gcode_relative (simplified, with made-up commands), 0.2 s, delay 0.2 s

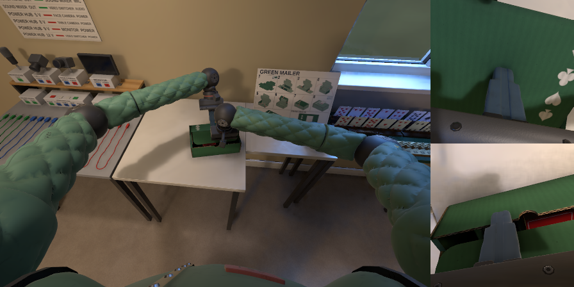R 686 -37 88, 13 2 -99, -11 99 0, 0. L 778 11 132, -51 -6 -86, -12 99 0, 0. Base. Head 0 50. Camera 141 -1 754, 64 0 -77, 0 -100 0

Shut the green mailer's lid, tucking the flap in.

T1 G91 G1 X-0.4 Y-0.6 Z-0.4 A0.0 B-3.3 C0.1 S0.0
T2 G91 G1 X-4.1 Y-0.4 Z-6.3 A0.3 B-4.6 C0.0 S0.0
